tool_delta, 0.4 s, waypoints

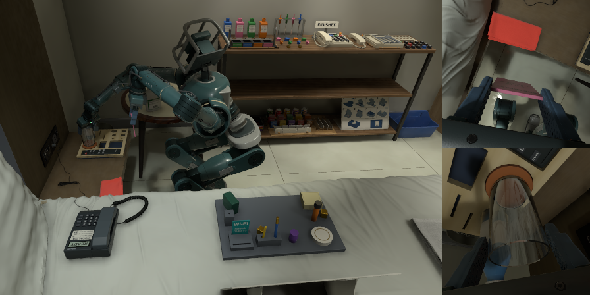R -716 1024 1546, -40 86 31, -63 -1 -78, 72. L -354 738 1217, -24 97 -8, -29 0 96, 59. Base. Camera 1547, 2 59 81, 100 -4 0

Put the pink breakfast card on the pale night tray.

R483493447491503483500 L500500500500500500498 B500500500
